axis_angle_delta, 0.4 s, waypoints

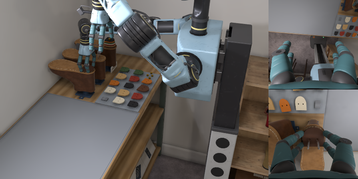R 608 -190 166, 0 0 -100, 5 100 0, 48, tips 19 -31 131, 19 32 131, -19 35 131, -19 -35 131. L 404 139 484, 0 0 -100, 0 -100 0, 112, tips 19 66 131, 19 -66 131, -19 -66 131, -19 66 131. Base. Camera -43 1357 1088, 21 -82 -54, -97 -26 2

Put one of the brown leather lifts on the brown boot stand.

right position: 0.0 0.0 -0.4; rotation: -0.17 -0.95 -0.26 0.1; gripper: 3.3; thumb: 0.0 0.0 0.0; index: 0.0 -0.1 0.0; middle: 0.0 -0.1 0.0; ring: 0.0 0.1 0.0
left position: 0.0 0.0 0.0
base: 0.0 0.0 0.0
